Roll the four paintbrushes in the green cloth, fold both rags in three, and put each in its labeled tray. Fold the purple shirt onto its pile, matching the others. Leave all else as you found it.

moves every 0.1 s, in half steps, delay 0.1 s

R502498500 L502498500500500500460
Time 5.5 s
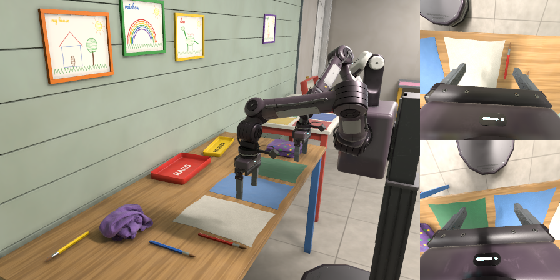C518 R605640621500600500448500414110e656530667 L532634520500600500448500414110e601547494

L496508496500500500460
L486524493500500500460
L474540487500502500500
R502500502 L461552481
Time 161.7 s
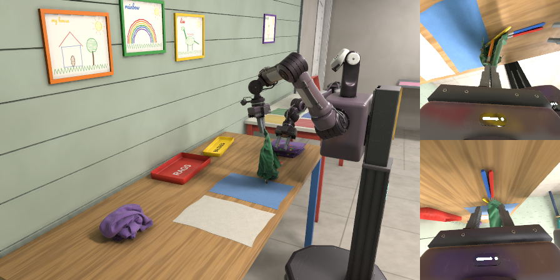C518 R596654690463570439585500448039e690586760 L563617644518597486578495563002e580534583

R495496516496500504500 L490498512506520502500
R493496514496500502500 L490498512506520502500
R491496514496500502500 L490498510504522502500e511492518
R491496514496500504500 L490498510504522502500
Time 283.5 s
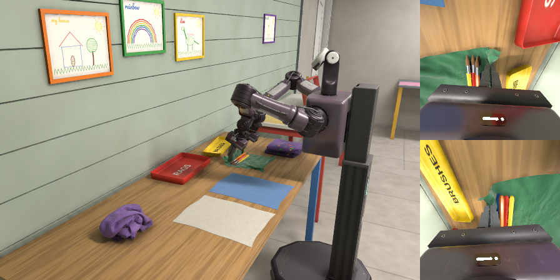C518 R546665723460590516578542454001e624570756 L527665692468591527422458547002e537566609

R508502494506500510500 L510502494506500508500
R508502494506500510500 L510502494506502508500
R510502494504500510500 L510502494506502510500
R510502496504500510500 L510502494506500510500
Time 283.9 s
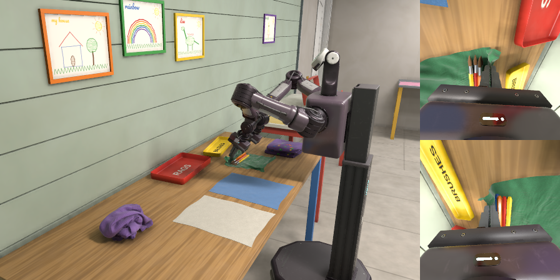C518 R547666722454587519574550455001e624569755 L529665691462587532426451545002e537566608

R510502494504500508500 L512502494506500508500
R508502494504498508500 L512502494506500508500
R508502494506498510500 L510502494506500510500
R510502496506500510500 L510502494506500510500
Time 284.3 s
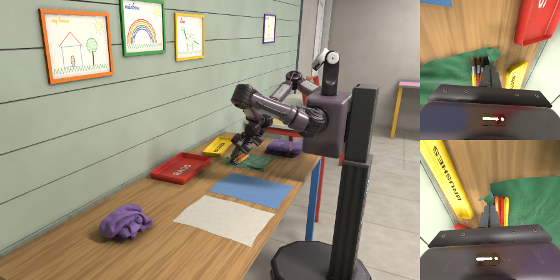C518 R549667721448583522571556457001e625570756 L531666690456582536429444543002e536567608

R510502496504500510500 L510502494506500508500
R508502496504500510500 L510504494506502508500
R508504494506500510500 L508504494506502510500
R508506494506498510500 L508506494504500510500
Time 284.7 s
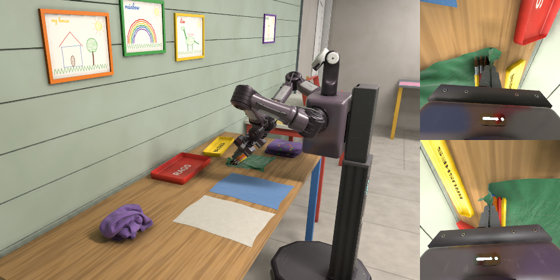C518 R551667720442578525567562460001e624571756 L533667689451577540433437540002e536568608

R508506496504498510500 L508506496506500508500
R508506496504500510500 L510506496506500508500
R508506494504500510500 L510506494506500510500
R508506496504500510500 L508506494506502508500e492524500
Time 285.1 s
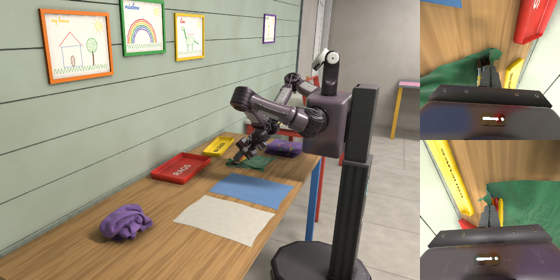C518 R552669719436572527562569463001e623573756 L534668688446572543438431538002e536570610

R506504496504500508500 L508504496504502506500e490528494
R504504496504500506500 L506504496504500506500
R504502498504500504500 L506502498504500506500
R504500498 L504500500
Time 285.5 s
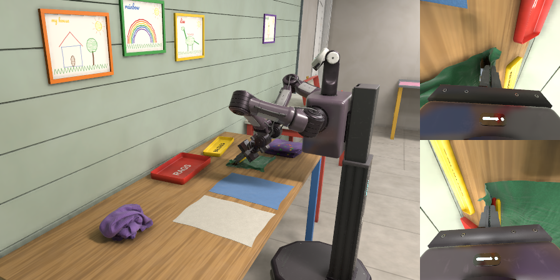C518 R553670719432568529558573465001e621575755 L535670687443568546442427535002e534574610

R504500498500500502500
hold
L502498498
hold
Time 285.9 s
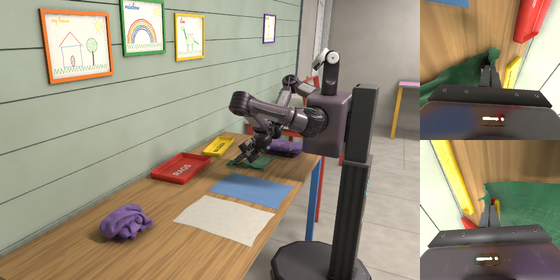C518 R553671718431567529557574465001e620575755 L536670687442566547443426535002e534575611

hold
R502496498 L504498498
R504496498502500502500 L506498498500500502500
R506498496502498504500 L506498498502500504500
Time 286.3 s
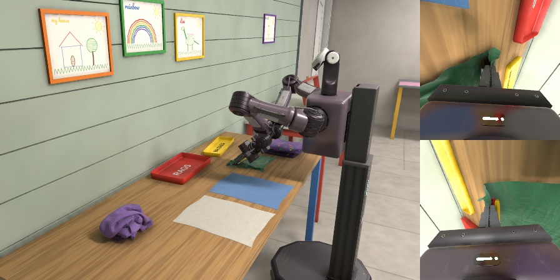C518 R553671718431567529557574465001e620575755 L536670687442566547443426535002e534575611

R508498494502498504500 L508498496502500504500
R508496494502500504500 L510498494502500504500
R508496494504500506500e490502492 L510498496504500504500
R508498494504500506500e488502490 L508500496504500506500
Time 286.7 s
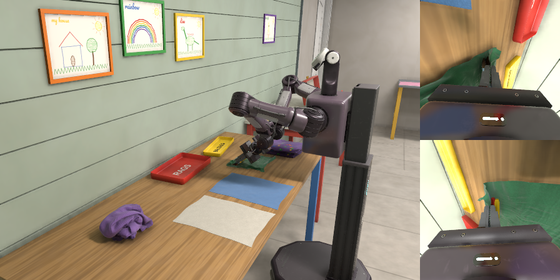C518 R555670718429564530556576467001e620576755 L537670686440564548445424534002e534576612

R508498494502500506500 L508502494502500506500
R508500494502500506500 L510502496502500504500
R510504494504500504500 L510502498504500504500
R508504494504500504500 L508504496502500506500
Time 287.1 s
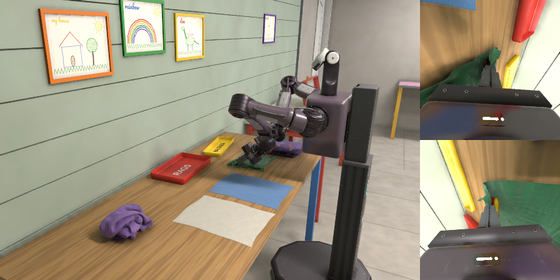C518 R556670717427561531552579469001e618577754 L538670685438561549448421532002e534578614

R506504494502500506500 L508506496502500506500
R506504496502500504500 L506502498
R506502496 L506502498502500502500
R504500496502500502500
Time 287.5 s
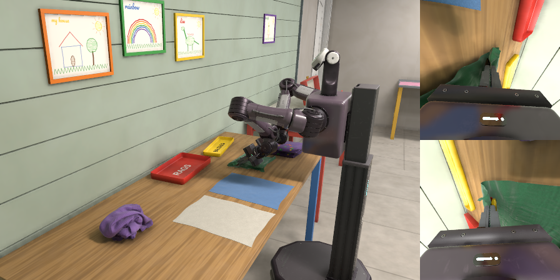C518 R557672716425558532550581470001e616581753 L539672684436558551450419531002e533582616

L504500498
hold
hold
hold
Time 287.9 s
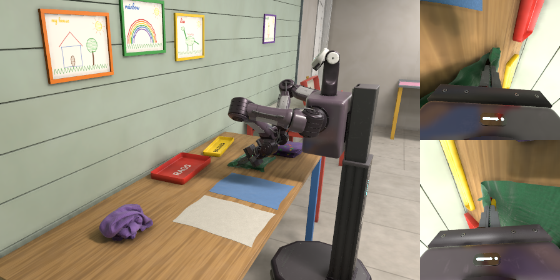C518 R557672716425557533549582471001e616582753 L540672684436558551451418530002e533582616

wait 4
R502494496500502500516 L504494500500500500516
R502492496 L504492500
R502494498
hold
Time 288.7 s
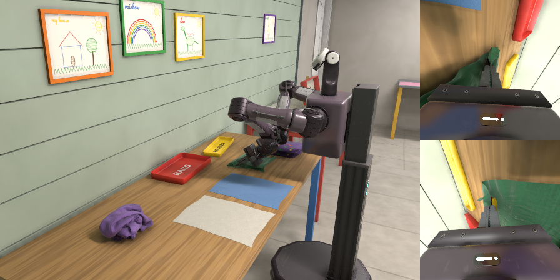C518 R557671716425557533549582471001e616583753 L540671684436558551451419530002e533582615

hold
hold
hold
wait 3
R514492491498500498500e500494498 L514492493498498498500e502508502
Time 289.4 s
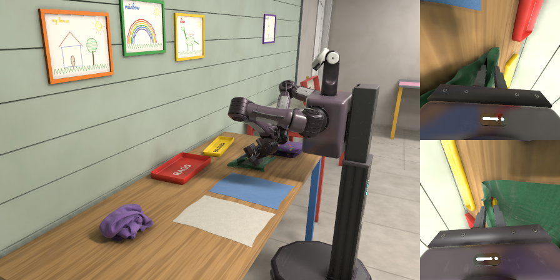C518 R557671716425557533549582471017e616583753 L540671684436558551451418530018e533582615

R523486485496500494500e504498502 L524484487496498494500
R523482485494502490500 L524482487494500490500
R520482487491502486500 L520482489492500488500
R512484490489500484500 L514484491491498486500
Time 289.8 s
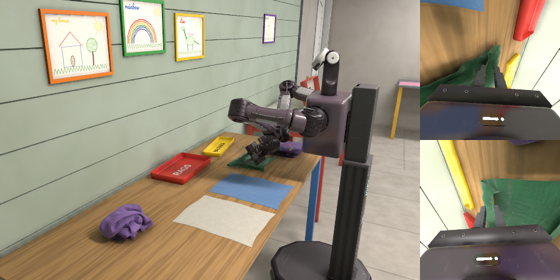C518 R561669714428561532553579468017e617583754 L543669682439562549447422532018e533583615

R508486494489500484500 L510486496491500484500
R506488496489500484500 L508488498491500484500
R504488496491500484500 L508490498489500484500
R506490496491500484500 L506490498489500484500
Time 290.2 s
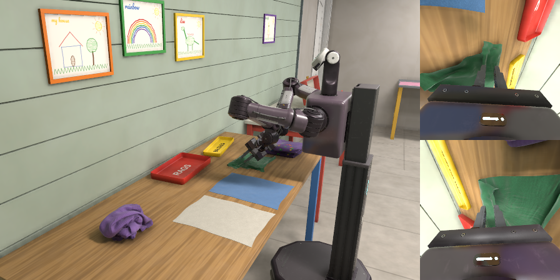C518 R563666712436572526562569462017e622579757 L545666681446571544438430537018e533579609

R506490498489500484500 L504488498491500484500
R504488496489500484500 L504488496491500484500
R506488496491500484500 L506488496491500484500
R506488496491500486500 L506488498491500484500
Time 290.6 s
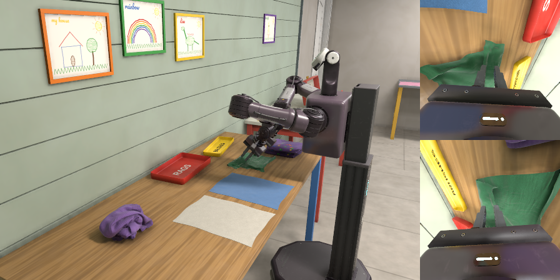C518 R564664712445581521569558457017e627577760 L546664681455581539431441542018e533577603

R504488498489500486500e516490505 L506488498489500484500
R504488498489500484500 L506490498489500484500
R506490498491500484500 L506490496491500484500
R506490498491500486500 L504490496491500486500
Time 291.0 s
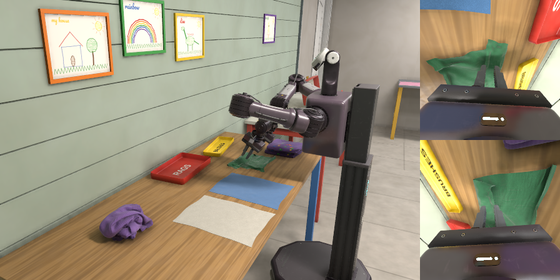C518 R564661711455588515576546454017e630574761 L547662680466588532424453546018e533575600

R504490496491500486500 L504490496492500488500
R506492498494500488500 L506490498494500490500e504488500
R504492498496500492500 L504492498496500492500e504490500
hold
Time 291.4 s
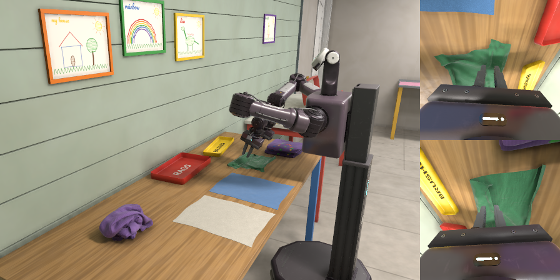C518 R565660711464593509580536451017e631574761 L548660680474593527420464548018e534573599

L502498500
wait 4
R502500500
hold
hold
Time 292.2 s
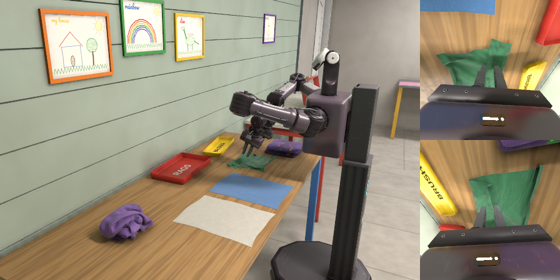C518 R565659711466594509580534451017e631573761 L548659680476593527419465548018e534573599

hold
R514502495498500496504 L514502497496500496504
R528506493496500490500 L528506495492500490500
R540508491493500484500 L540508493487500486500
R546510490491500480500e506500502 L546510492485500485500
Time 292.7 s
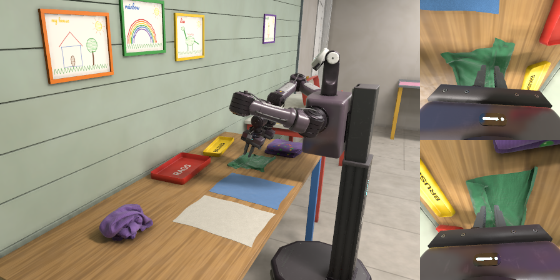C518 R568660710469595507581530450017e632574762 L550660680479595524418470549018e534573600

R550510488491500478500e506488500 L550510492485500483500e503492530
R550510488491500478500e506482498 L550510492485498481500e507482528
R550510488491500478500e504492500 L548510490485498483500e507490528
R548512486491502478500e502504502 L548512490485500485500e501504530
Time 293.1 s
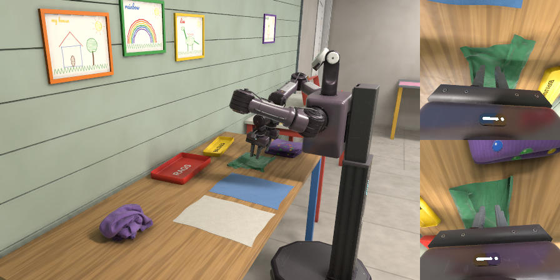C518 R578663708484599501585514449021e633572762 L561662678492599513415486551022e535571607

R540518489495502482500 L540518493488500488500e501512532
R532528491499500486500 L532528491488500492500
R522530491504500492500 L522530491490500498500
R512526492506500496500 L512526494494500502500
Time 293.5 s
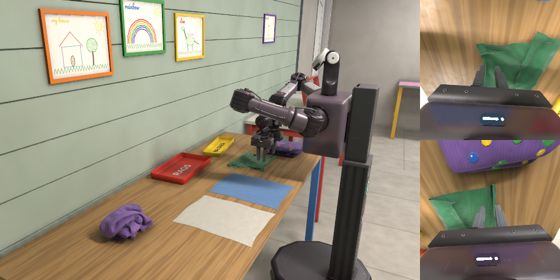C518 R587667706498600497585500448021e632573762 L569667676501600503414499552022e535573614

R506514494 L506514496
hold
L502500498
hold
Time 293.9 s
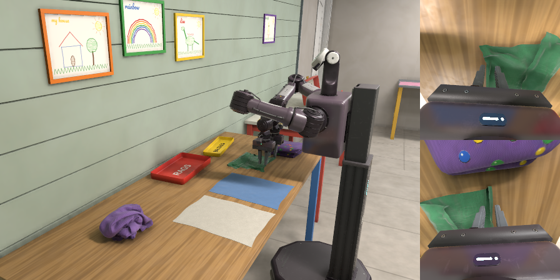C518 R588671705500600500585500448021e629575760 L571671676500600500414500552022e535575617

hold
hold
L500498498
hold
L500498498
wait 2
R502506500 L502506500
R502514500 L502514500
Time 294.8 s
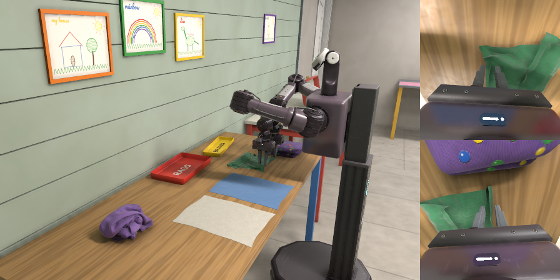C518 R588671705500600500585500448021e629575760 L571671676500600500414500552022e535575617

R502518498 L502516500
R502516498 L502516500
R502514498 L502516500
R502514498 L502514500
